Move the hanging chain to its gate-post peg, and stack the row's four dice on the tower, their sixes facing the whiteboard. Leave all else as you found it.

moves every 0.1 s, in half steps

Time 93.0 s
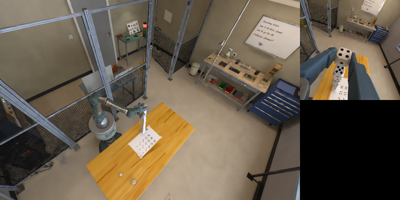C552 R513793455562547563572500430037e384752445

R489522493
R488530492
R488536492
R489536493
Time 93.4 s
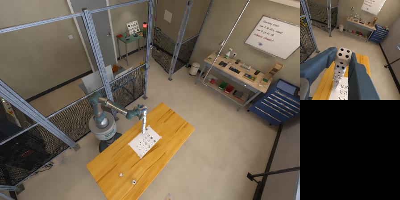C552 R511800454562547563572500430037e384752444

R492528496
R494520500
R494514500
R496510501
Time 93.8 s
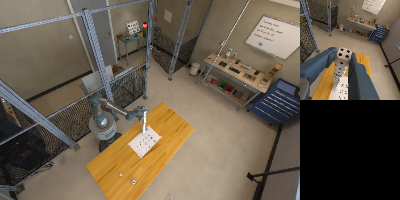C552 R511804454562547563572500430037e384752444

hold
R497500500
hold
hold
R496498501499500498512
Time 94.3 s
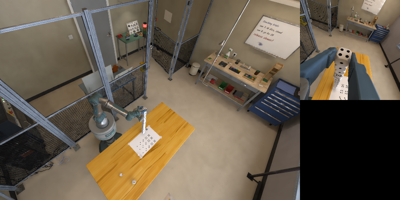C552 R511805453562547563572500430037e385752444

hold
hold
hold
hold
R497494500
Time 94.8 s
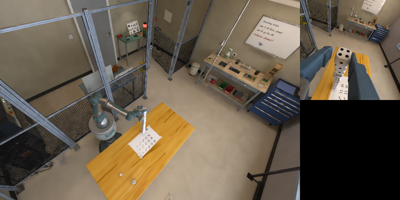C552 R511805454562547563572499430049e384752444

R499490498
R499478496500500500503
R499460493500500500506
R497436490
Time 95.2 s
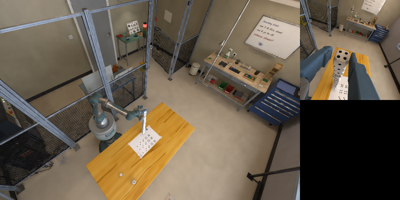C552 R511801453562547563572499430049e384752444

R493416485497498500509
R485414470494498500500
R479424450490498501500
R475454427484498503500
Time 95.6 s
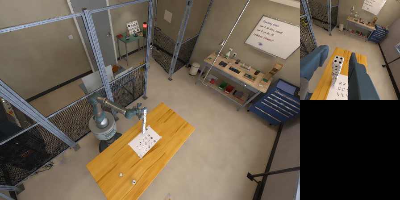C552 R509786447561550562572497431058e383752444

R476488410478498505500
R483528402477500509500
R488554403473500512500
R493574409473500515500
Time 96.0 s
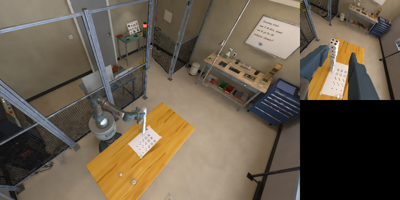C552 R506789428557562553573490433058e387753440

R496584415475500516500
R498592418476500518500
R498594420476500518500
R496594424476500518500
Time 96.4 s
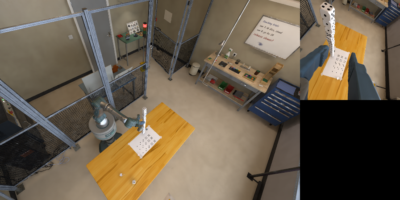C552 R506807410549577541575487435058e394755434

R495596426477500519500
R492596428477498519500
R492598428477498519500
R490596430477496517500
